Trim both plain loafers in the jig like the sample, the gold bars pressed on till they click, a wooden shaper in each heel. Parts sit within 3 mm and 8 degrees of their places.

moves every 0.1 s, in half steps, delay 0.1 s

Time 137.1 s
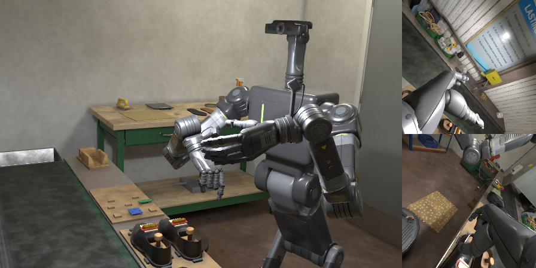C515 R514631576502600497563497422040t515509624i515584626m506544574r490540566l479539560e483625656 L511566500417512555550471581096t515512623i521394624m504394625r487393622l472396602e601616527

R532478538
R519486523
hold
hold
hold
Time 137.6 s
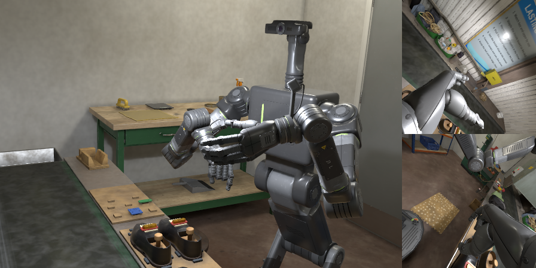C515 R520627582503600498563497422040t515509624i515584626m506544574r490540566l479539560e483625659 L511566500417512555550471581096t515512623i521394624m504394625r487393622l472396602e600616527

R490504493t499506501i500495500
R477508482497500502500t499511501i500490500
R463514472489504513500t499512500i500489500
R455518466481508526500t500500499i500498500
R444524456478510531500t501506499i501493499m500500499r500500499l500500499
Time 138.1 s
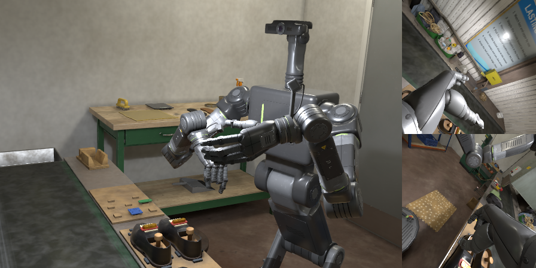C515 R514629577497600493562497421025t515519625i515575626m506544574r490540566l479539560e482625659 L511566500417512555550471581096t515512623i521394624m504394625r487393622l472396602e600616527

R437528450476510532500t500502500i500497500m500500501r500501500l500501500
R427530444476512532500t500503500i500496500r500501500
R426532442476512535500t500501500i500497500m500500501
R428530441476510535500t501508499i501491498m500500498r500500498l500500499
R431530441478510535500t500501500i500500499m499500500r500499500l500499500
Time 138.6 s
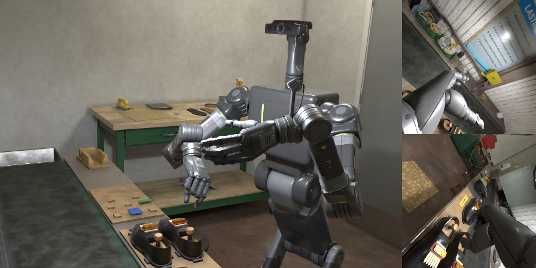C515 R496637562468591476555497416021t515522624i515570625m507544574r490541566l479540560e483626661 L511566500417512555550471581096t515512623i521394624m504394625r487393622l472396602e601616527

R432530443478510535500i500503500
R435532448480510534500i499505501m500500501r500500501
R443532455481510531500
R453530462484508526500
R470530475489504515500
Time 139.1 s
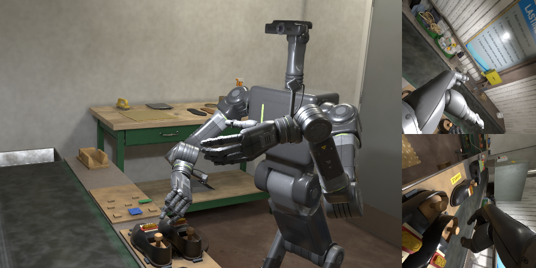C515 R478645548441573466548498412020t515523624i515571625m506544574r490540566l479539560e486629659 L511566500417512555550471581096t515512623i521394624m504394625r487393622l472396602e601616527

R483526487
R495516496
R497504500
hold
hold
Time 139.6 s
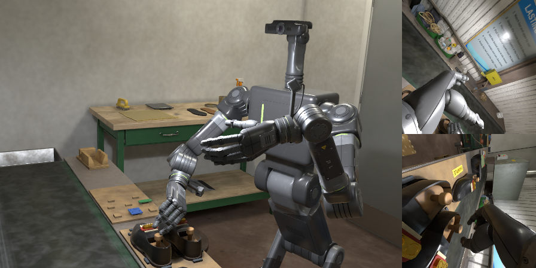C515 R475649545438570464547497412020t515523624i515571625m506544574r490540566l479539560e488631658 L511566500417512555550471581096t515512623i521394624m504394625r487393622l472396602e601616527

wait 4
R502508503
R502520503
R504528505
R502524503
R502514503
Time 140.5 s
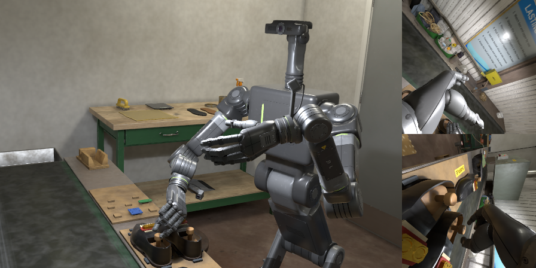C515 R475653545438570464547497412020t515523624i515571625m506544574r490540566l479539560e489632659 L511566500417512555550471581096t515512623i521394624m504394625r487393622l472396602e601616527

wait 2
R500498503
hold
Rt500505500i500495500
hold
Rt500505500i500495500
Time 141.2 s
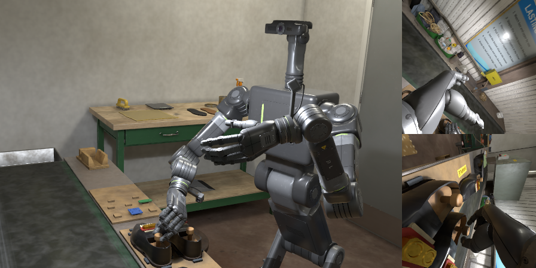C515 R475655545438570464547497412017t515524624i515569625m506544574r490540566l479539560e490633659 L511566500417512555550471581096t515512623i521394624m504394625r487393622l472396602e601616527

Rt500504500i500495500
Rt500504500i500495500
Ri500495500
Rt500501499i500497499
Rt500506498i501493498m500500499r500500499l500501499
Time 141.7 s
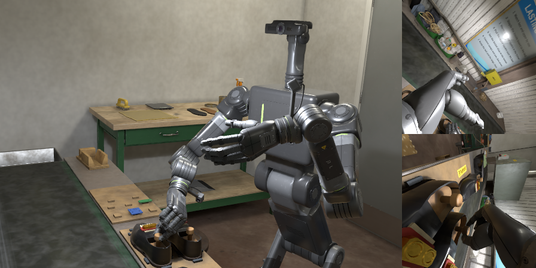C515 R475655545438570464547497412010t515529625i515564626m506544574r490540566l479539560e490633659 L511566500417512555550471581096t515512623i521394624m504394625r487393622l472396602e601616527

Rt501512497i502488496m500500497r500500497l501500497
Rt501515496i502487496
Ri502487496m500500497r500500497l501500497
Rm500500497r500500497l501500497
Rm500500497
Rm500500497r500500497l500500498
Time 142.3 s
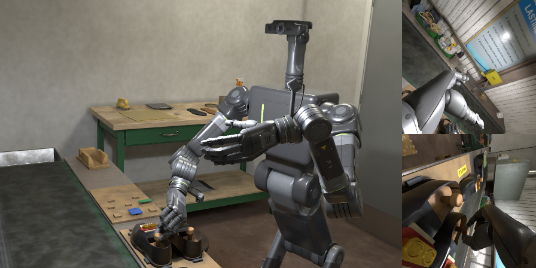C515 R475655545438570464547497412009t515530624i515563625m507544570r490540562l479539556e490633659 L511566500417512555550471581096t515512623i521394624m504394625r487393622l472396602e601616527

Rm500500497r500500497l500500498
hold
R500494503m500500497r499501497l500501498
R501492502
R502494503m500500497
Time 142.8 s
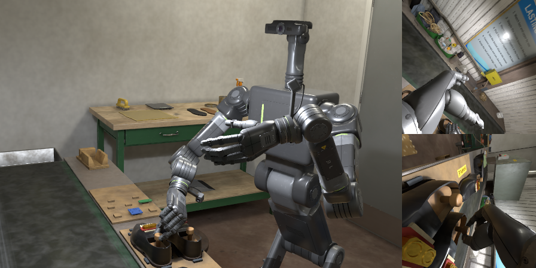C515 R475655545438570464547497412009t515530624i515563625m507544566r490540558l479540552e490633659 L511566500417512555550471581096t515512623i521394624m504394625r487393622l472396602e601616527

R505496504
R504500505m500501498r500502499l500501499
R502502503
hold
hold
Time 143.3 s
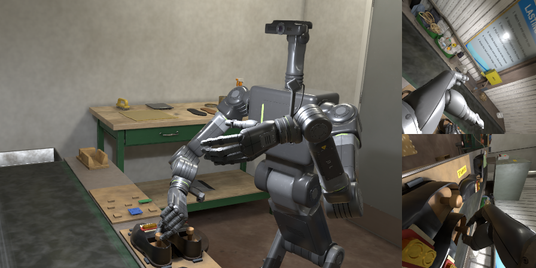C515 R476655545438570464547497412009t515530624i515563625m507545563r490542556l478541551e490633659 L511566500417512555550471581096t515512623i521394624m504394625r487393622l472396602e601616527

hold
Rt501507498i501493498
Rt501500500i500499500
Rt500499500i500501500
Rt500499500i500502500
Rt500498500i500502500
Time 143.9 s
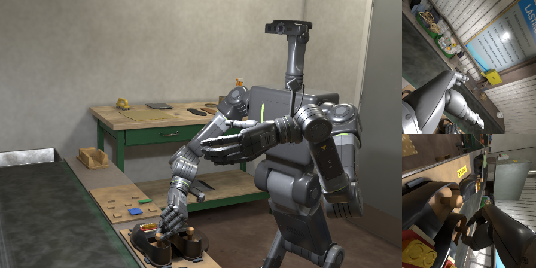C515 R476655545438570464547497412011t516528624i515564625m507545563r490543556l478541551e490633659 L511566500417512555550471581096t515512623i521394624m504394625r487393622l472396602e601616527

Rt500497500i500503500
Rt500492500i500508500m500499504r500500503l500500502
Rt500487500i500514500m500499506r500499504l500499503
Rt500484500i500516500r500498507l501498506
Rm499500506
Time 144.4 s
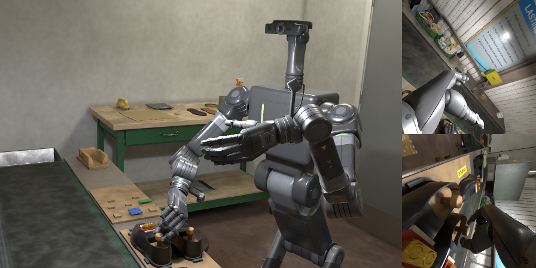C515 R476655545438570464547497412026t515518624i515576626m507544567r490542559l478541553e490633659 L511566500417512555550471581096t515512623i521394624m504394625r487393622l472396602e601616527

Ri500506500m499500506r500500504l500500503
Rr500500502l500500502
Rr500500502l500500502
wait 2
Rr500500501
R500490503
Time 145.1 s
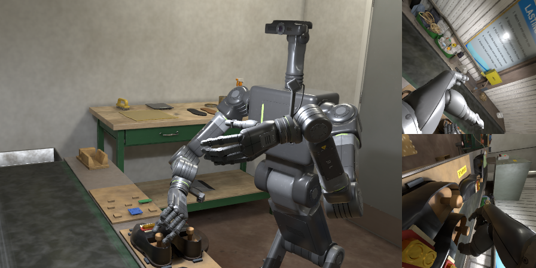C515 R476655545438570464547497412040t515509624i515584626m506544574r490541565l478539559e490633659 L511566500417512555550471581096t515512623i521394624m504394625r487393622l472396602e601616527

R500476503
R506456508
R519438516
R538434532
R559440548
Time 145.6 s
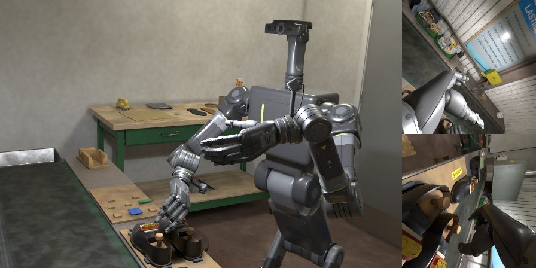C515 R478645547438569464547497412040t515509624i515584626m506544574r490541566l478539559e488632659 L511566500417512555550471581096t515512623i521394624m504394625r487393622l472396602e601616527

R574454562
R580464570
R583470571e518524522
R583472568e521524515
R583472568e521520509
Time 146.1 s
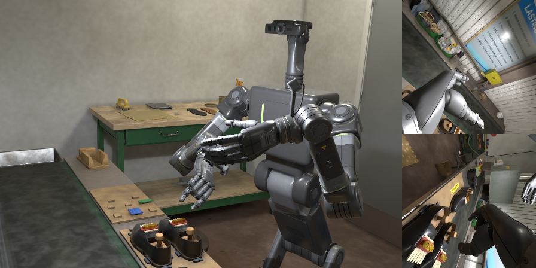C515 R497635563438569464547497412040t515509624i515584626m506544574r490541566l478539559e490635665 L511566500417512555550471581096t515512623i521394624m504394625r487393622l472396602e601616527

R585470570e521518502
R578474564
R571478557
R554482545
R539486534
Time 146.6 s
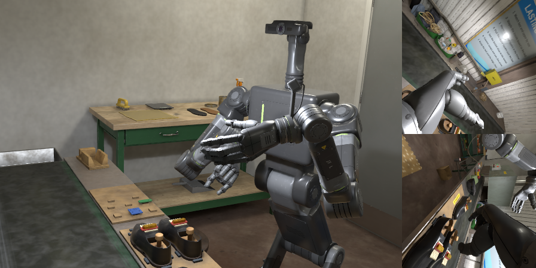C515 R517629579438569464547497412040t515509624i515584626m506544574r490541566l478539559e495639666 L511566500417512555550471581096t515512623i521394624m504394625r487393622l472396602e600616527

R522490521
hold
R502498503
hold
hold
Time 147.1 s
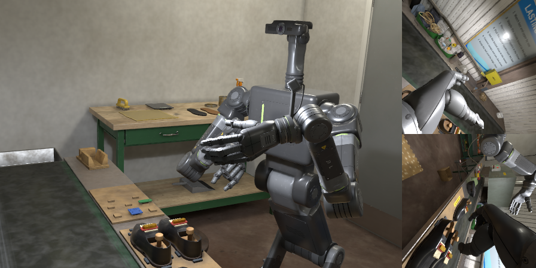C515 R521627582438570464547497412040t515509624i515584626m506544574r490541566l478539559e497641664 L511566500417512555550471581096t515512623i521394624m504394625r487393622l472396602e600616527

hold
hold
hold
hold
hold
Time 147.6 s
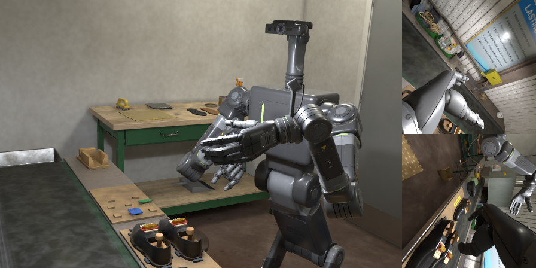C515 R521627582438570464547497412040t515509624i515584626m506544574r490541566l478539559e497641664 L511566500417512555550471581096t515512623i521394624m504394625r487393622l472396602e600616527

done
